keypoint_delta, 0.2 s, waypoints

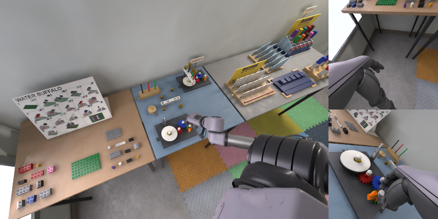R 167 798 340, 0 100 5, -71 -3 71, 13, tips 15 35 123, 22 64 125, 5 62 124, -12 42 56, -28 39 51. L -108 804 -346, 54 84 2, 78 -49 -38, 96, tips 15 12 123, 26 -105 124, 5 -106 125, -16 -106 122, -40 -102 103. Base. Head -53 60. Camera 856, 0 87 50, 100 0 0

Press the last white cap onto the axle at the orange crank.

R506493499492501497485499503t500498500i500500500m500501500r500499502l500500502 L500500500 B500500500
